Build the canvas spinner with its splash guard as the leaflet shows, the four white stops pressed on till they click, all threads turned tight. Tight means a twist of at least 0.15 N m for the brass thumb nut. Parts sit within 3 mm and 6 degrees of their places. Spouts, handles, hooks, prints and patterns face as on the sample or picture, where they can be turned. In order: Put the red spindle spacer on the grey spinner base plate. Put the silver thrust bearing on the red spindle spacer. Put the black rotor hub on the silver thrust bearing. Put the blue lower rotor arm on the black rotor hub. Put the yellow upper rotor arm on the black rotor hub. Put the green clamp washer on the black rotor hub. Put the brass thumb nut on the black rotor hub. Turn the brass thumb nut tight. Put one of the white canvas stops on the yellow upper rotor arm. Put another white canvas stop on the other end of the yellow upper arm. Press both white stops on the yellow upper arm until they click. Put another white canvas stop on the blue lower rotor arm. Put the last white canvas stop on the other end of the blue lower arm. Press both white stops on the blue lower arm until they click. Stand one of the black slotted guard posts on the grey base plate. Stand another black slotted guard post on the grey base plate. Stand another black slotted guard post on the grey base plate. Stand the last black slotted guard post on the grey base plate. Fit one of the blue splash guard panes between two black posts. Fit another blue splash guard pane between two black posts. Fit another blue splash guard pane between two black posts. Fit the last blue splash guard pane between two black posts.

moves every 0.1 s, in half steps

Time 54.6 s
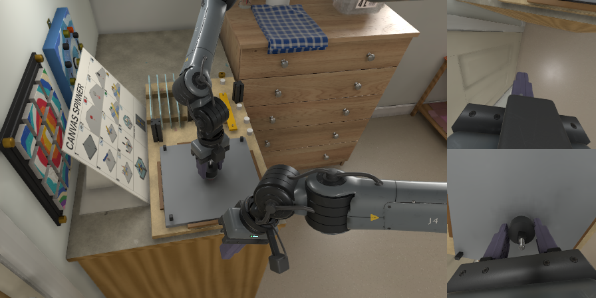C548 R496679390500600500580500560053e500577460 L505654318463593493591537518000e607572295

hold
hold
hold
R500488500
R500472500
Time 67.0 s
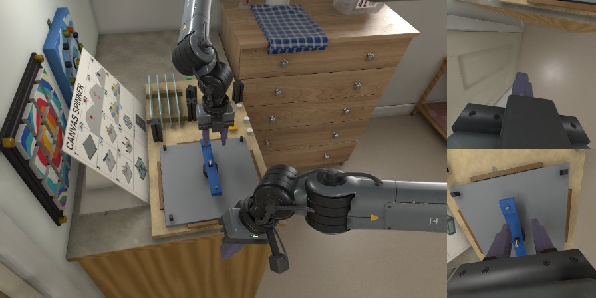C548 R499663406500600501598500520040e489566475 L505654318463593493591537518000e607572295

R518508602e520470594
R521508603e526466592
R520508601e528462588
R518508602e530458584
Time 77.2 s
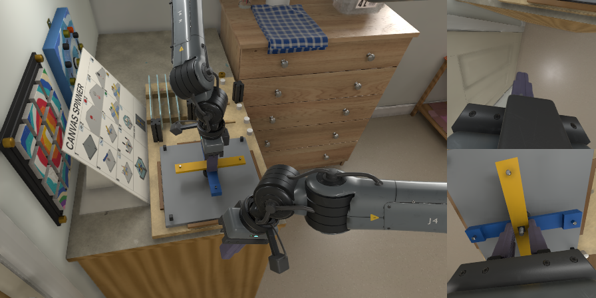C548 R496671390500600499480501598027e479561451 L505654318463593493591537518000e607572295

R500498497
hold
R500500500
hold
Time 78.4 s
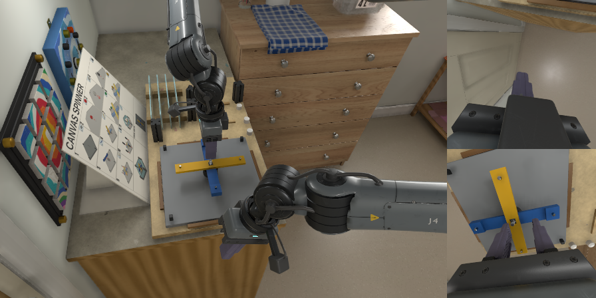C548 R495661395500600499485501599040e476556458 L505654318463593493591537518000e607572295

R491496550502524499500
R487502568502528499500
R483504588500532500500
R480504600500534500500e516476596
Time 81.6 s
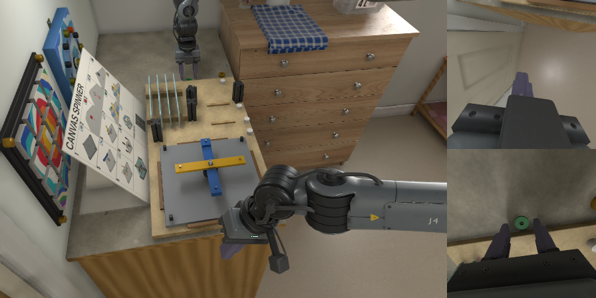C548 R470688517499600500598501519043e502549511 L505654318463593493591537518000e607572295

hold
hold
R500506503502502499497
R500512503
hold
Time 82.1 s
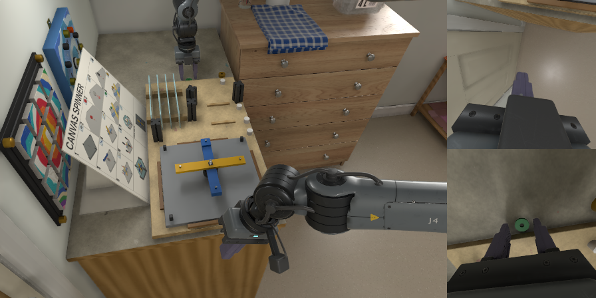C548 R470689518500600500598500518043e502551510 L505654318463593493591537518000e607572295

hold
R500500503
hold
R500506500
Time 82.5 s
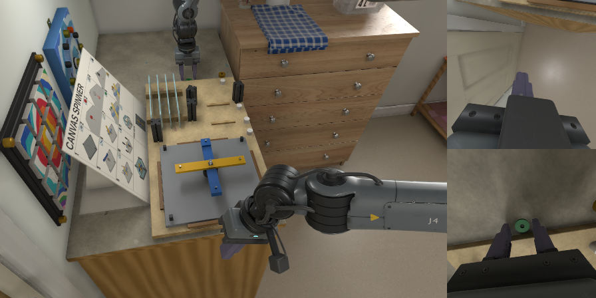C548 R470689518500600500598500518040e502551510 L505654318463593493591537518000e607572295

R502510499
R502512499
R500510500
hold
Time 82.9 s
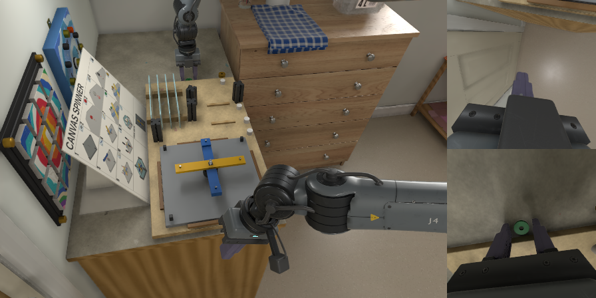C548 R470692518500600500598500518040e502553508 L505654318463593493591537518000e607572295

hold
R498500501500500500460
hold
hold
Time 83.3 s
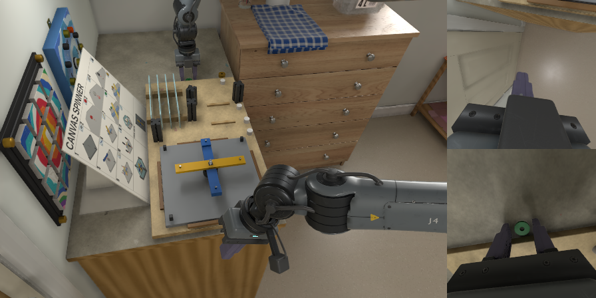C548 R470692518500600500598500518040e502554507 L505654318463593493591537518000e607572295

hold
hold
hold
hold
hold
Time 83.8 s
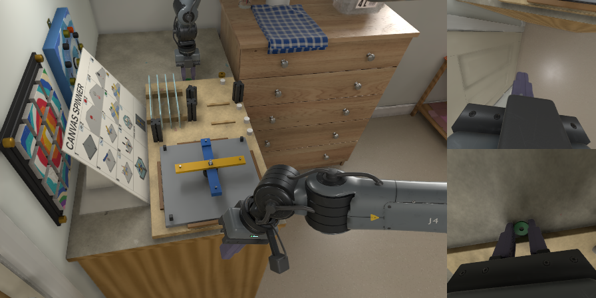C548 R470692518500600500598500518026e502554507 L505654318463593493591537518000e607572295

R500488500
R500472500
R500452500
R503438493
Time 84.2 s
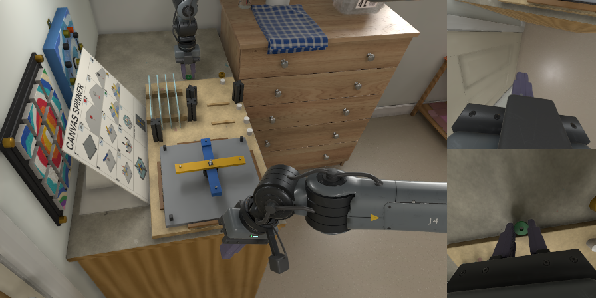C548 R470686518500600501598500518026e502548513 L505654318463593493591537518000e607572295

R502434486
R504438475
R507446461
R510454449
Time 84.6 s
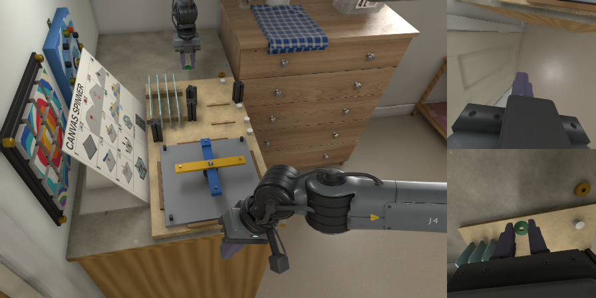C548 R471672512500600501598500518026e505536521 L505654318463593493591537518000e607572295

R514466429e500476510
R517474412
R518480401
R521484397
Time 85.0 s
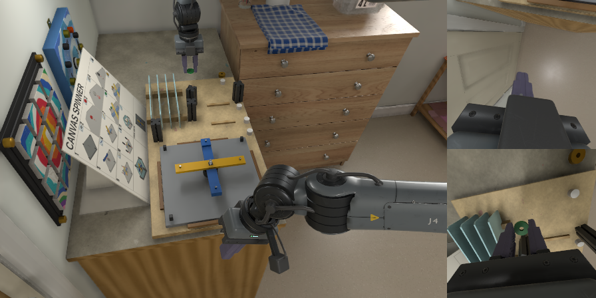C548 R474666497500600501598500518026e505533522 L505654318463593493591537518000e607572295

R521486395
R519486396
R519484396e470520472
R521484397
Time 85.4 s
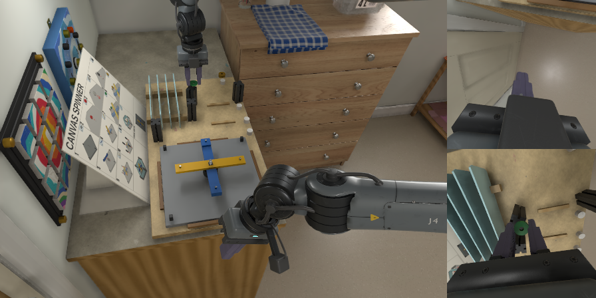C548 R480662471500600500598500518026e500537518 L505654318464593493591537518000e607572295

R519484396
R521486395
R521486397
R521484397e461534442
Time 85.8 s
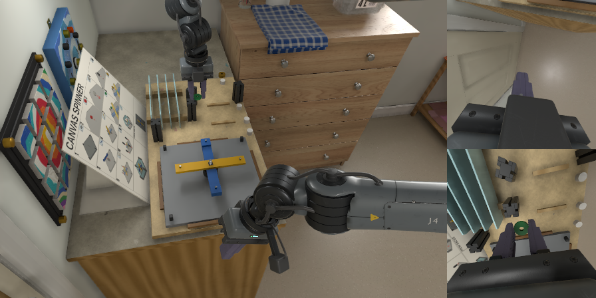C548 R484659448500600500598500518026e493544508 L505654318463593493591537518000e607572295

R521484397e460534433
R519484396e464536425
R519484396e467538418
R519486396e469536411
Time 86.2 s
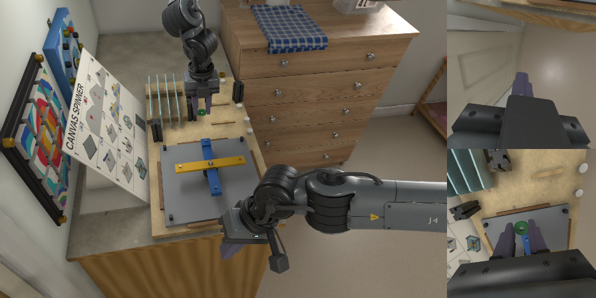C548 R489655425500600500598500518026e485552492 L505654318463593493591537518000e606572295

R519484396
R521484397
R520488403
R518492411
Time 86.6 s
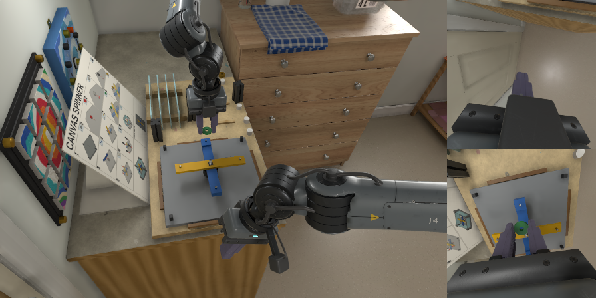C548 R493652405500600500598500518026e481559471 L505654318463593493591537518000e606572295

R515506431
R510524451
R505540472
R502548486e509512481
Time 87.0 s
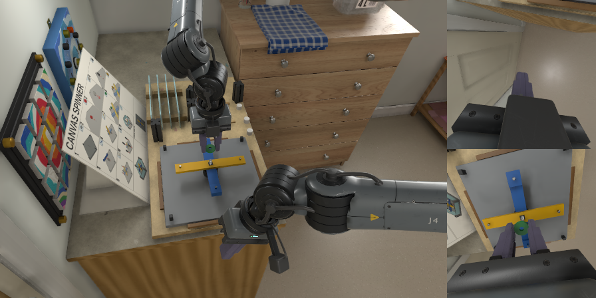C548 R496656391500600501598500518026e482563459 L505654318463593493591537518000e606572295

R500544497
R500532500
R501518502
hold
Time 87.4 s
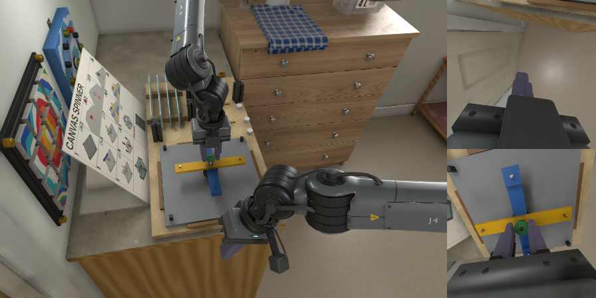C548 R496664390500600501598500518026e484565458 L505654318463593493591537518000e606572295

hold
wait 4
R500502500
R499504498
R502506499
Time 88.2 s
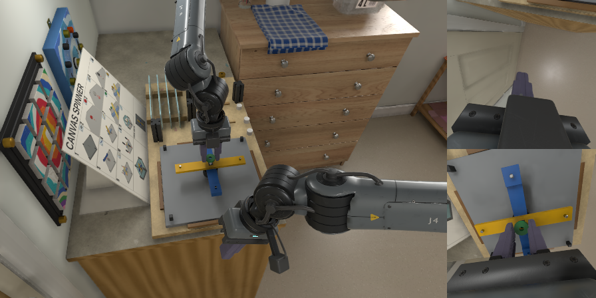C548 R496664390500600500598500518026e484565458 L505654318463593493591537518000e606572295

R502508499
R500510500
R500510500
R500510500
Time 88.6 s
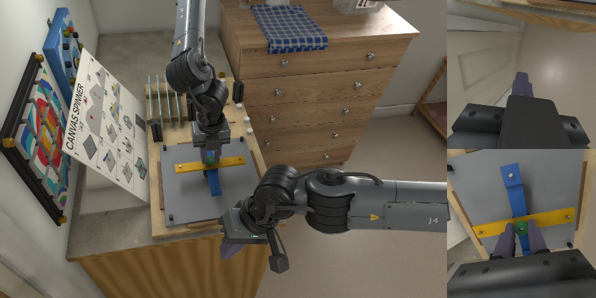C548 R496666390500600500598500518026e484565457 L505654318463593493591537518000e606572295

R500510500
R500510500
R500510500
R500508500
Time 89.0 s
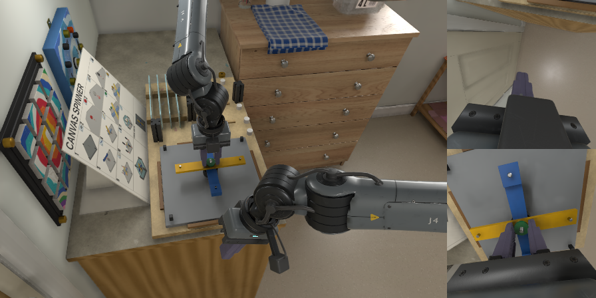C548 R496669390500600500598500518026e485566457 L505654318463593493591537518000e606572295

R500506500
hold
hold
R500500500
R500498500500500500514
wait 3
